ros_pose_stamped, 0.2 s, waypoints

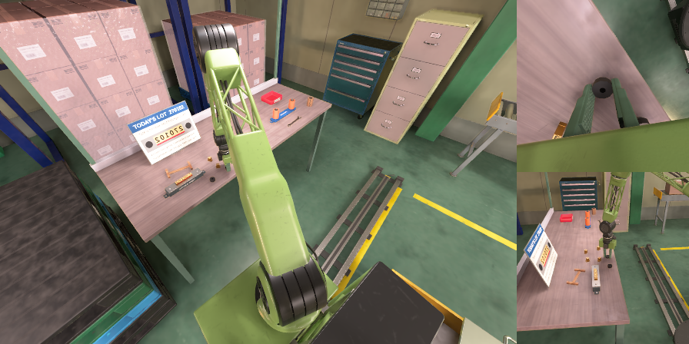R 773 -236 9, 0 1 -100, -96 29 0, 29. Base. Camera 2 145 886, 53 -42 -73, -62 -78 0
pose: {position: {x: 0.7733, y: -0.2357, z: 0.0088}, orientation: {x: -0.594, y: 0.804, z: 0.002, w: 0.002}}
gripper: {position: 0.0290}
base: {forward: 0.0000, left: 0.0000, turn_left: 0.000}

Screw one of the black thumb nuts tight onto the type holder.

pose: {position: {x: 0.7733, y: -0.2357, z: 0.0090}, orientation: {x: -0.594, y: 0.804, z: 0.002, w: 0.002}}
gripper: {position: 0.0182}
base: {forward: 0.0000, left: -0.0002, turn_left: 0.000}
